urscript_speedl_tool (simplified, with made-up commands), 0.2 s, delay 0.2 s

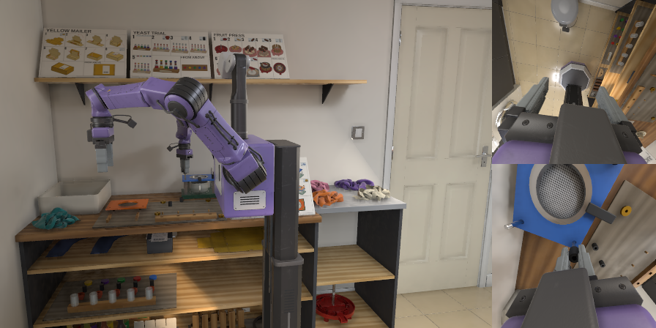R -346 401 2060, 0 100 0, 70 0 -71, 19. L -447 209 1159, 0 100 0, -18 0 98, 94. Base. Camera 1417, 0 17 98, 100 0 0

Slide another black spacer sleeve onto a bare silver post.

right: speedl(in_tool([0.000, -0.001, 0.067, 0.00, 0.00, 0.00]), a=5)
right: rq_move(255)
left: speedl(in_tool([0.000, 0.000, 0.000, 0.00, 0.00, 0.00]), a=5)
left: rq_move(0)
set_base([0.000, 0.000, 0.00])
